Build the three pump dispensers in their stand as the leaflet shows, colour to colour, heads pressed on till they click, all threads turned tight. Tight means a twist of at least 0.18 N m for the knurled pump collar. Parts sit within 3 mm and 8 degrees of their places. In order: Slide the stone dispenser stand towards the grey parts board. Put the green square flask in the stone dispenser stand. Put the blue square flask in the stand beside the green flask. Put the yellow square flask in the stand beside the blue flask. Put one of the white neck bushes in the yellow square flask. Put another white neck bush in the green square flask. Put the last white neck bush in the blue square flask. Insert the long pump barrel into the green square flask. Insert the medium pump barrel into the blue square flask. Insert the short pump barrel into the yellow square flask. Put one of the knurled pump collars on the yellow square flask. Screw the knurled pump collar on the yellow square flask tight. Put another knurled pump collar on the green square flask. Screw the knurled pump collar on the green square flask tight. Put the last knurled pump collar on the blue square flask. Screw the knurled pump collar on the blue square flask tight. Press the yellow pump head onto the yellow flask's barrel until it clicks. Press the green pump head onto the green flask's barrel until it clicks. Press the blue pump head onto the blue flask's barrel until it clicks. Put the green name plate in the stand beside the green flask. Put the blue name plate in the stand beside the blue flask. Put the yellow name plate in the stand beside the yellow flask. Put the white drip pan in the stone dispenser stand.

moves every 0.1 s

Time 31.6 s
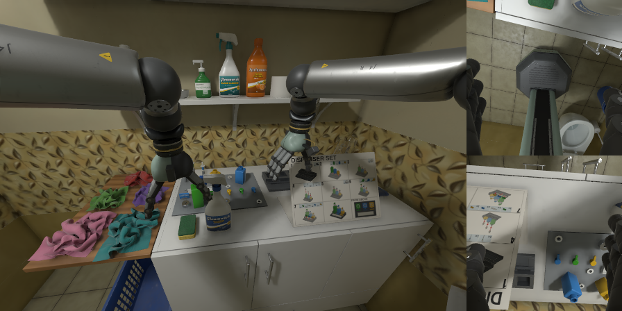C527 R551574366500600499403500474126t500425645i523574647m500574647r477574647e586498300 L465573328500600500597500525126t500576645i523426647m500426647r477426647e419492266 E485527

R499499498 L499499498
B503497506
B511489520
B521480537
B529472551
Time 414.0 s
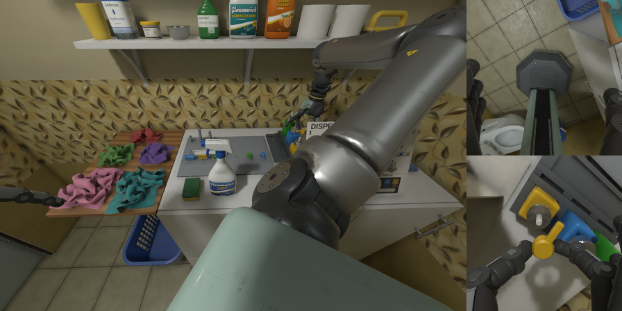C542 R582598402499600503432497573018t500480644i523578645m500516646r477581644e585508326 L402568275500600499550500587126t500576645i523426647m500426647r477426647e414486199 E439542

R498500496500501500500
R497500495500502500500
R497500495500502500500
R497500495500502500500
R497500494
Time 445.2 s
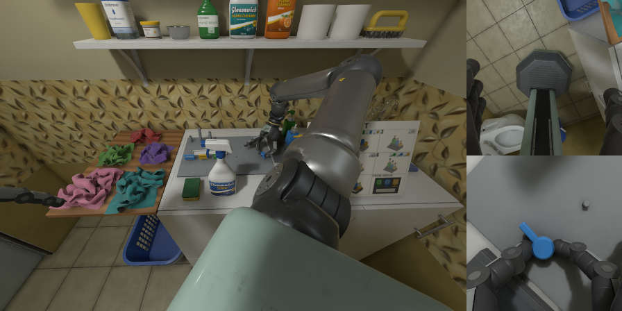C542 R539629398477594474421497561018t500480644i523595636m500516646r477594636e573527349 L402568275500600499550501587126t500576645i523426647m500426647r477426647e414486199 E439542

R499468496500506499500t500504499i500493505m500493498r500493504
R496463493500511499500i500494504r500493504
R495460491500515499500i500495503m500492497r500493504
R494459491500517498500i500497501
R493460491499518498500t500505498i500498501r500495503
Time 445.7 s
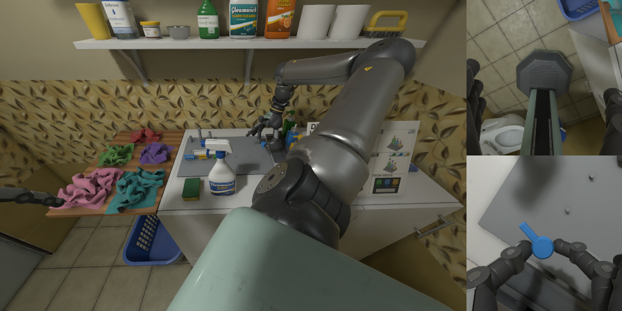C542 R536610396474595480436499577019t500479645i523586642m500516646r477583642e579519340 L402568275500600499550500587126t500576645i523426647m500426647r477426647e414486199 E439542

R493460490499518498500i500497501e506481482
R493459490499518498500i500496502e504476479
R493460490500518498500e504482482
R494462491500518499500i500497501e505486483
R497466492500518499500e501483482
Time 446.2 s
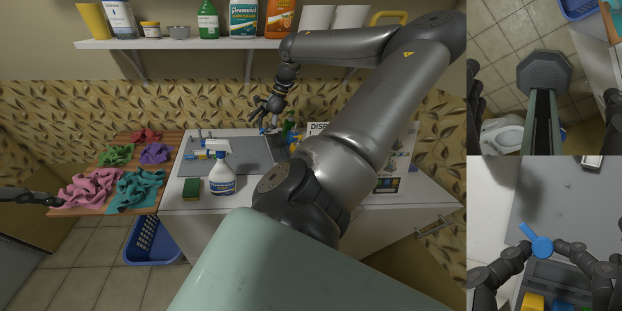C542 R532589392473596489467501594019t500479644i523581643m500516646r477581644e583509329 L402568275500600499550500587126t500576645i523426647m500426647r477426647e414486199 E439542

R502472496500518499500e501486485
R506479499500517499500
R512487503500517500500t500506498m500492497r500499500
R517494506501518500500
R522500509501518499500
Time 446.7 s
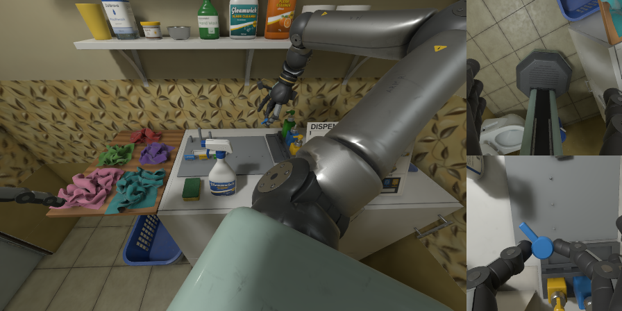C542 R537579393472596500500501600019t500479644i523580644m500516646r477580644e586506322 L402568275500600499550500587126t500576645i523426647m500426647r477426647e414486199 E439542

R525504511501518499500
R529506512501518500500
R533506513502517500500
R540507515502518501500t500505499
R545508516502517501500
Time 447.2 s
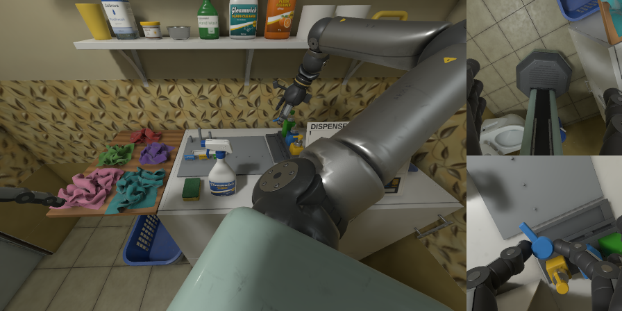C542 R554583401474596511534499594019t500479644i523580644m500516646r477579644e591511319 L402568275500600499550500587126t500576645i523426647m500426647r477426647e414486199 E439542

R548509516502515502500
R547509515502514502500t500506498
R547509515502514502500
R544509515502513502500i500499501m500493498
R528511513502508501500m500492497
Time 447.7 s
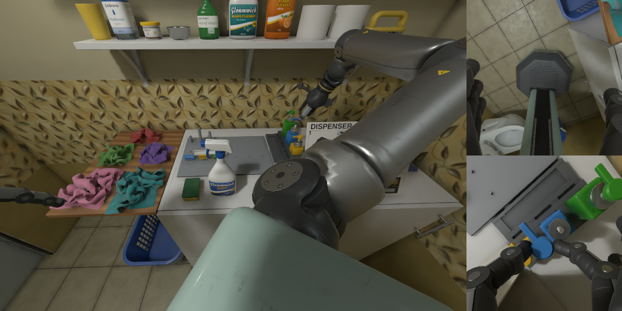C542 R579588410474594521558498581019t500479645i523580644m500516646r477579644e594517319 L402568275500600499550500587126t500576645i523426647m500426647r477426647e413486199 E439542

R511512511501505500500t500507498m500490497r500499501
R502507506t500509497i500498501m500487495
Rt500505499m500492498
Ri500499500
R500498498501500500500i500501499r500501499
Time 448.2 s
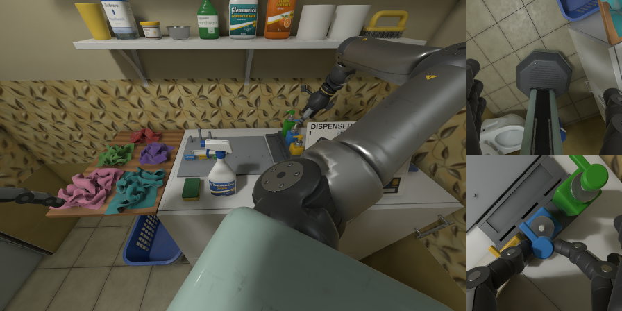C542 R582592414475594522561498579019t500479645i523578645m500516646r477579645e594519321 L402568275500600499550500587126t500576645i523426647m500426647r477426647e413486199 E439542

Rm500492497
hold
hold
R498500500
R497500501500499500500
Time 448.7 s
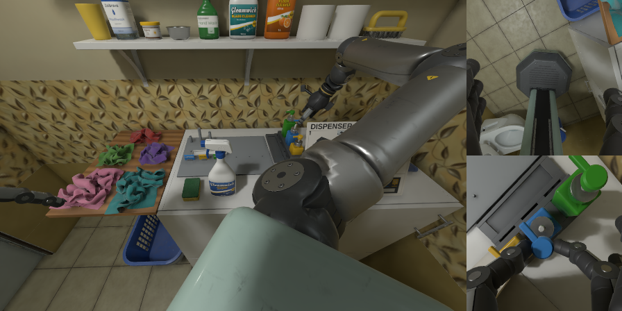C542 R582592414475594523561497579019t500479645i523579644m500516646r477580644e594519321 L402568275500600499550500587126t500576645i523426647m500426647r477426647e413486199 E439542

R496500501500498500500
R496500502500498500500
R496500502
R496500502500499500500
R496500502500498500500
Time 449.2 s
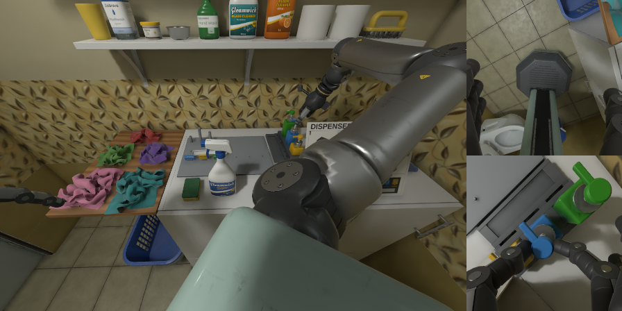C542 R580593415474594522559498580019t500479645i523579644m500516646r477580644e593519324 L402568275500600499550500587126t500576645i523426647m500426647r477426647e413486199 E439542

R497501501
R498502500501499500500
R499502499
R501502498
R501502498
